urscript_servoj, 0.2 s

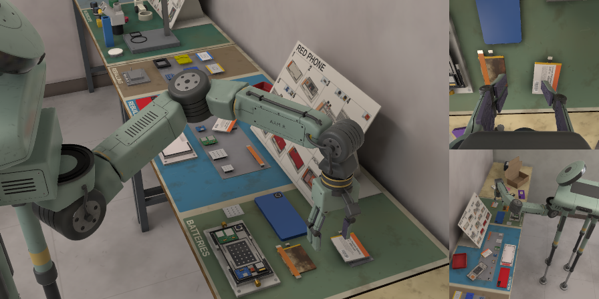R joints -40 108 91 91 -109 -89 -148, 763 -62 60, -1 0 -100, 99 13 -1, 65. Torso joints 591. Base. Camera 396 -901 889, 14 82 -56, 98 -18 -3
servoj([-0.7062, 1.8883, 1.5820, 1.5901, -1.8971, -1.5556, -2.5778])
rq_move(117)
set_torso([0.591])
set_base([0.000, 0.000, 0.0000])

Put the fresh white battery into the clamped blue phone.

servoj([-0.6206, 1.8590, 1.6207, 1.4248, -1.8635, -1.5672, -2.4597])
